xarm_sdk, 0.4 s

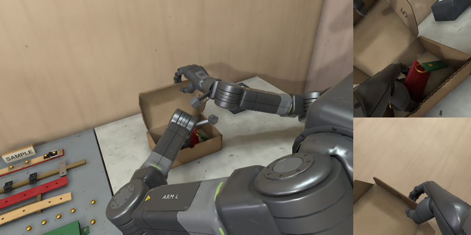R 600 -63 222, 78 -1 -63, 62 -9 78, 19, tips 15 28 124, 24 62 125, 8 62 124, -10 43 58, -22 40 52. L 520 14 16, 1 -1 -100, -90 43 -1, 85, tips 13 3 124, 24 -96 126, 6 -99 124, -10 -41 65, -21 -39 58. Base. Camera -44 433 658, 66 -47 -58, -63 -77 -10
right.set_servo_cartesian([600.3, -63.0, 221.7, 128.8, -3.8, 86.5])
right.set_gripper_position(164)
right.move_thumb(14.8, 28.2, 123.7)
right.move_index(23.8, 62.0, 124.7)
right.move_middle(8.1, 61.6, 124.2)
right.move_ring(-10.3, 42.9, 57.7)
right.move_little(-21.5, 40.2, 52.2)
left.set_servo_cartesian([520.2, 14.0, 16.0, -179.4, -0.1, -115.6])
left.set_gripper_position(754)
left.move_thumb(13.5, 2.9, 123.9)
left.move_index(23.7, -95.8, 125.6)
left.move_middle(5.7, -98.6, 124.3)
left.move_ring(-9.7, -40.7, 64.8)
left.move_little(-21.4, -39.2, 58.2)
base.move(0.0, 0.0, 0.0)

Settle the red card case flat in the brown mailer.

right.set_servo_cartesian([588.9, -59.0, 212.4, 132.6, -3.7, 86.7])
right.set_gripper_position(424)
right.move_thumb(14.8, 18.5, 124.2)
right.move_index(23.1, 80.2, 124.3)
right.move_middle(5.5, 80.2, 124.0)
right.move_ring(-10.3, 40.1, 64.4)
right.move_little(-21.4, 38.7, 58.4)
left.set_servo_cartesian([516.6, 17.1, -0.6, -180.0, 0.0, -115.5])
left.set_gripper_position(743)
left.move_thumb(14.6, 1.4, 124.4)
left.move_index(23.7, -95.6, 125.6)
left.move_middle(5.8, -98.3, 125.4)
left.move_ring(-9.7, -40.7, 65.0)
left.move_little(-21.0, -39.3, 57.4)
base.move(0.0, 0.1, 0.0)
